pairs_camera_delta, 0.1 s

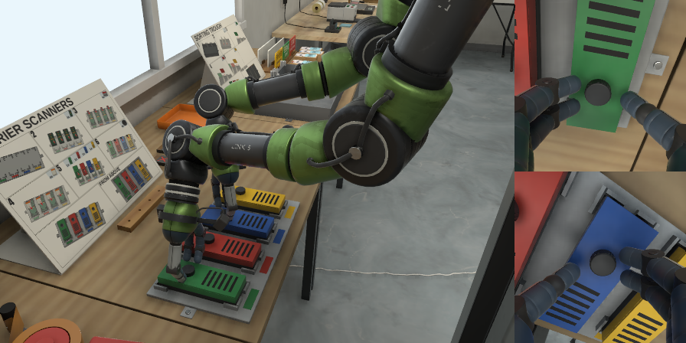R -71 83 954, -2 84 54, -32 -51 80, 35, tips 0 -27 145, 12 25 147, -12 25 147. L -134 178 799, 0 84 54, -24 52 -82, 35, tips 0 27 146, 12 -25 147, -12 -25 146. Base. Camera 623, 0 -86 -52

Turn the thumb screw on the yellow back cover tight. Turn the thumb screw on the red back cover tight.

R: position x=+2 y=+0 z=+1 rotation rx=+0.2 ry=-27.2 rz=-16.9 thumb thumb_x=+0 thumb_y=+0 thumb_z=+0 index index_x=+0 index_y=+1 index_z=+0 middle middle_x=+0 middle_y=+0 middle_z=+0 | L: position x=+2 y=-1 z=-1 rotation rx=-0.3 ry=-27.0 rz=-17.1 grip=-1 thumb thumb_x=+0 thumb_y=+0 thumb_z=+0 index index_x=+0 index_y=+0 index_z=+0 middle middle_x=+0 middle_y=+0 middle_z=+0 | base forward=+0 left=+0 turn_left=+0.0
